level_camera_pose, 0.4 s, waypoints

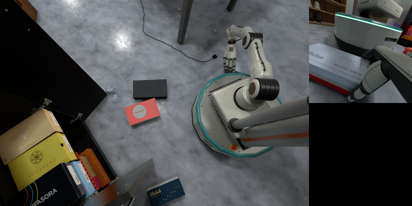R 674 1413 727, 31 88 -37, -32 -27 -91, 136, tips 21 -12 176, 32 154 175, 4 140 179, -18 138 172, -38 131 153. Base. Camera 1468, -3 97 26, 100 3 0
R668853432531588463468473409136t500500500i500500500m500500500r500500500l500500500 B500500500

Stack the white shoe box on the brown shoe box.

R669853432531588465469475409122t501543505i497468508m501475498r501494501l499504498
